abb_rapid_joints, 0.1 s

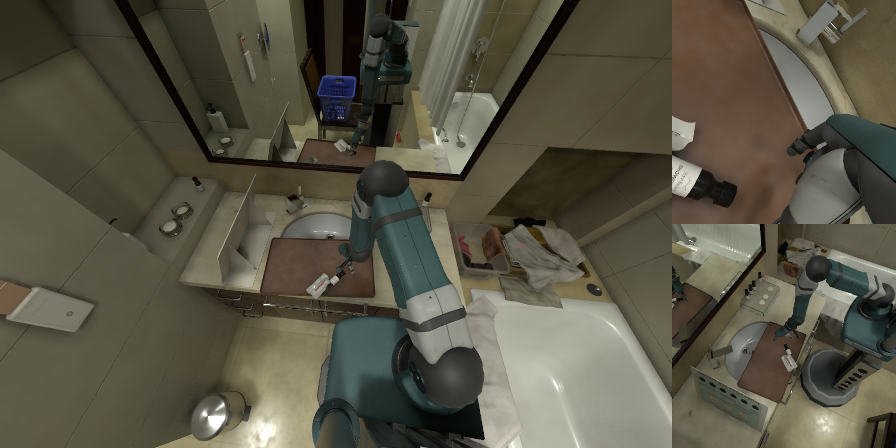R joints -26 60 119 -26 -8, 443 196 854, -11 -15 -98, 83 52 -17, 72, tips 15 -12 123, 16 105 124, 6 44 76. Torso joints 813. Base. Head 8 55. Camera 12 183 1754, 57 8 -82, 14 -99 0
MoveAbsJ [-25.7,60.2,119.1,-26.5,-7.8], vmax, fine, tool0;
g_MoveTo 71.7;
Set_thumb [14.8,-12.2,122.9];
Set_index [15.7,105.4,123.7];
Set_middle [6.1,43.7,75.6];
Set_torso [813.4];
Set_base [0.0,0.0,0.0];
Set_head [8.0,54.9];

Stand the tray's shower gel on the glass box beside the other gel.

MoveAbsJ [-25.9,60.2,119.1,-26.5,-7.9], vmax, fine, tool0;
g_MoveTo 69.1;
Set_thumb [14.8,-5.9,124.1];
Set_index [15.2,98.3,124.7];
Set_middle [6.1,43.8,74.1];
Set_head [8.0,54.8];
